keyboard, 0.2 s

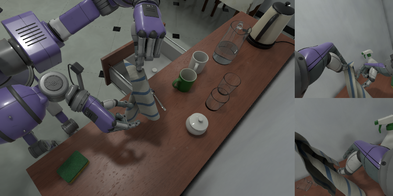R -4 469 227, 82 47 32, 37 0 -93, 26, tips 15 18 125, 16 75 126, 6 44 74, -10 40 66. L 9 316 281, -6 85 -52, -24 49 83, 0, tips 15 -37 125, 17 -50 125, 7 -45 63, -10 -43 56. Camera 1545, 7 85 52, 100 -8 0

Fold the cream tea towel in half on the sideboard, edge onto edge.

-
